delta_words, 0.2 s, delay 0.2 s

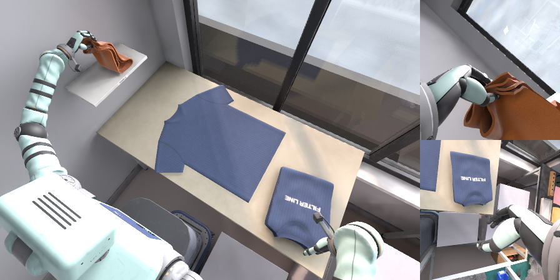R 280 715 -8, -54 80 -27, 79 59 18, 43, tips 13 12 104, 18 67 105, 3 67 105. L -537 613 812, 33 65 68, -29 76 -58, 6, tips 14 -29 104, 19 -48 105, 4 -48 106. Base. Camera 1151, -3 89 46, 100 3 0

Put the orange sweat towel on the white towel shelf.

R right 0 close 1t500500500m500500500 L left 14 down 32 near 24 tipaway 2 cw 1 tipright 1 close 6t502479492i498515493m500509495 B500500500
